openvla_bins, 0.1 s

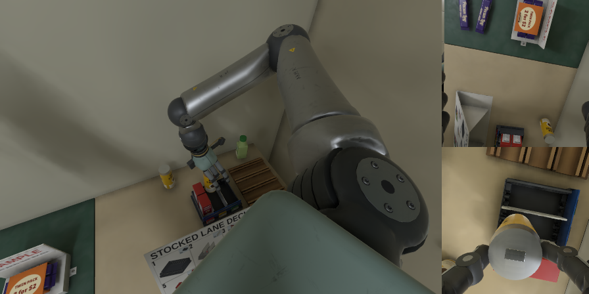R -45 92 717, 15 56 82, 67 55 -50, 43, tips 0 -31 145, 23 78 144, 0 29 146, -23 78 145. L -517 127 266, 0 68 74, -51 -63 58, 126, tips 0 76 145, 23 -74 147, 0 -74 147, -23 -74 147. Base. Head -46 47. Camera 800, 0 -67 -74

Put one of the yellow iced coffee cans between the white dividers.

128 131 132 128 129 129 57 128 128 128 128 128 128 128 128 128 128 128 128 128 128 128 128 128 128 255 128 128 128 128 128 128 128 128 128 128 128 128 128 128 128 128 128
